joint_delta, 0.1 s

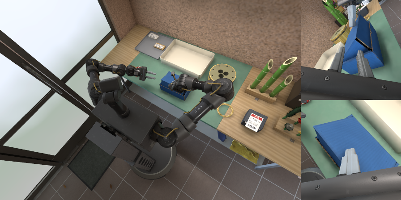R joints 105 26 -110 128 -46 -32 -60, 507 -45 155, 49 46 -74, 83 -50 23, 0. L joints 70 60 -103 117 8 15 -169, 490 132 148, 28 -95 -13, -59 -6 -80, 28. Torso joints 683. Base. Camera -74 -412 1217, 30 37 -88, 53 -83 -17

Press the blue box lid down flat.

R496502498504501494499500 L500499500500500500500500 B500500500
